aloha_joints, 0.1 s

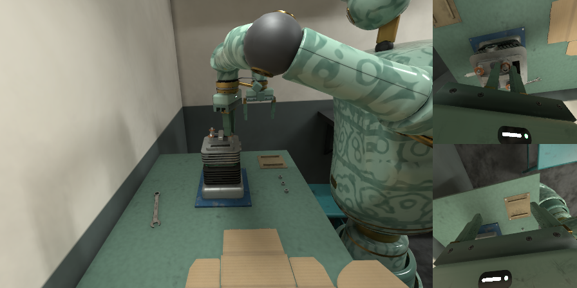R joints 123 68 -106 126 -115 109 -78, 398 -296 181, 0 0 -100, -99 -16 0, 104. L joints 125 12 -105 88 -95 99 -153, 482 13 224, -1 0 -100, 25 97 0, 21. Torso joints 278. Base. Camera 380 678 458, 20 -90 -38, -98 -19 -6
[2.178, 0.204, -1.831, 1.541, -1.658, 1.720, -2.676, 0.19, 2.150, 1.190, -1.847, 2.197, -2.001, 1.907, -1.355, 0.94, 0.278, 0.000, 0.000, 0.000]

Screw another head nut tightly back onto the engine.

[2.199, 0.202, -1.825, 1.527, -1.646, 1.743, -2.696, 0.19, 2.150, 1.190, -1.847, 2.197, -2.001, 1.907, -1.355, 0.94, 0.278, 0.000, 0.000, 0.000]
